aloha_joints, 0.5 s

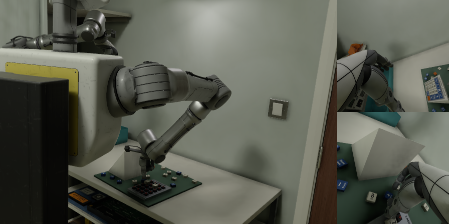R joints 81 33 -126 106 12 -49 123, 580 -36 34, -1 0 -100, 95 30 -1, 13, tips 16 30 122, 18 72 124, 7 47 80, -11 43 72. L joints 80 60 -46 128 71 -102 79, 591 160 493, 0 0 -100, -100 0 0, 104, tips 9 10 133, 25 -112 135, 6 -113 135, -11 -113 131. Torso joints 830. Base. Camera -667 -537 621, 93 30 -20, 32 -94 7
[1.394, 1.045, -0.799, 2.238, 1.245, -1.783, 1.375, 1.00, 0.009, 0.010, 0.133, 0.025, -0.112, 0.135, 0.006, -0.113, 0.135, -0.011, -0.113, 0.131, 1.419, 0.585, -2.190, 1.849, 0.218, -0.857, 2.142, 0.13, 0.016, 0.030, 0.122, 0.018, 0.072, 0.124, 0.007, 0.047, 0.080, -0.011, 0.043, 0.072, 0.830, 0.000, 0.000, 0.000]

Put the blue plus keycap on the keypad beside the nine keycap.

[1.393, 1.045, -0.799, 2.238, 1.244, -1.783, 1.375, 1.00, 0.009, 0.010, 0.133, 0.025, -0.112, 0.135, 0.006, -0.113, 0.135, -0.011, -0.113, 0.131, 1.390, 0.560, -2.179, 1.823, 0.231, -0.900, 2.163, 0.12, 0.017, 0.030, 0.122, 0.018, 0.072, 0.124, 0.007, 0.047, 0.080, -0.011, 0.043, 0.072, 0.830, 0.000, 0.000, 0.000]
